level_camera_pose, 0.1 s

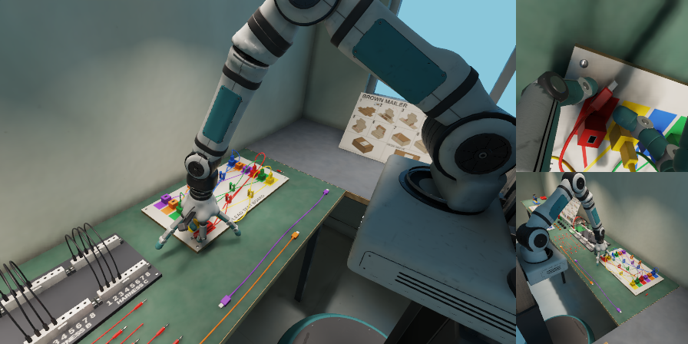R -137 577 558, -11 99 4, -36 -7 93, 90, tips 0 -20 148, 111 -36 130, 9 19 142, -69 95 129, -110 -36 131. Base. Camera 1367, 4 54 84, 100 -7 0
R466644389489599504464493593090t500500500i500500500m500500500r500500500l500500500 B500500500

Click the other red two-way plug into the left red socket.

R466645389489599504464493593085t500507501i500501500l498499498
